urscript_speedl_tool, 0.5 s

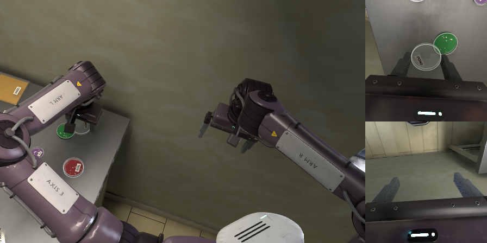R 312 826 479, 0 100 0, -96 0 27, 110. L -64 1026 594, 2 100 8, -97 0 26, 59. Camera 1086, 20 83 52, 97 -24 0

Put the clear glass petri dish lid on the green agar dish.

speedl(in_tool([0.000, 0.000, 0.000, 0.00, 0.00, 0.00]), a=5) # right
rq_move(0) # right
speedl(in_tool([0.033, 0.075, 0.021, 0.00, -0.07, 0.00]), a=5) # left
rq_move(127) # left
